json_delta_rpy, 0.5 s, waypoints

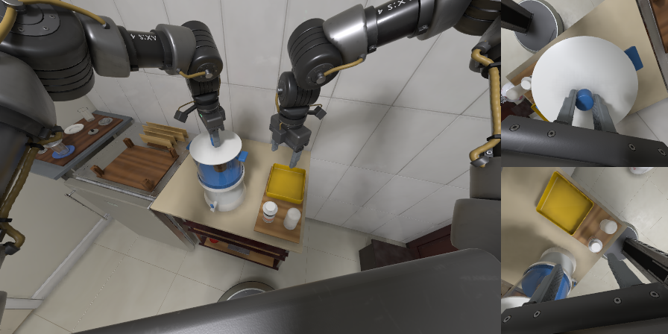R 474 -178 347, 0 0 -100, -92 -40 0, 76. L 590 32 338, 0 0 -100, 95 32 0, 27. Base. Head -10 50. Camera 126 -13 731, 63 -11 -77, -17 -99 0

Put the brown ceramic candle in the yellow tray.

{"right": {"position": {"x": 7.2, "y": 13.1, "z": -0.5}}, "left": {"position": {"x": 5.9, "y": 23.7, "z": 32.9}, "grip": 0.00}}
